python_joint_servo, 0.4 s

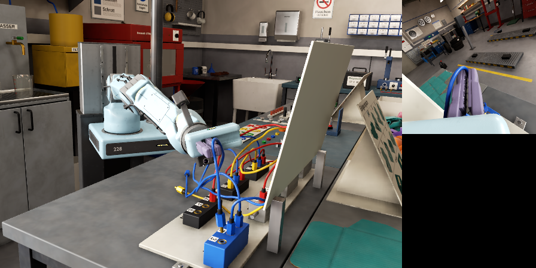R joints 10 81 40 26 18 -28 150, 976 -67 214, 98 -20 7, -18 -96 -23, 4. Torso joints 553. Camera 1506 -349 393, -87 43 -24, 43 90 4
arm.servo_j([0.170, 1.418, 0.694, 0.461, 0.319, -0.490, 2.620])
arm.gripper.move(0.004)
torso.move(0.553)

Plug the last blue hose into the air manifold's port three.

arm.servo_j([0.155, 1.435, 0.689, 0.415, 0.341, -0.456, 2.590])
arm.gripper.move(0.000)
